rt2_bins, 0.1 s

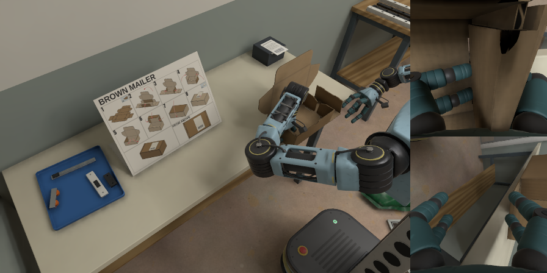R 354 -251 774, 12 84 -53, 14 52 84, 81, tips 19 -49 131, 19 48 131, -19 49 131, -19 -48 131. L 426 118 796, 0 20 -98, -1 98 20, 3, tips 19 6 108, 19 -13 107, -19 -13 107, -19 7 107. Base. Camera -35 801 1720, 53 -38 -75, -60 -80 -2

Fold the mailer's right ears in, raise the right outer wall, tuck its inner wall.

0 130 136 120 128 128 129 70 128 128 128 128 128 128 128 128 128 128 128 128 128 128 128 128 128 128 255 128 128 128 128 128 128 128 128 128 128 128 128 128 128 128
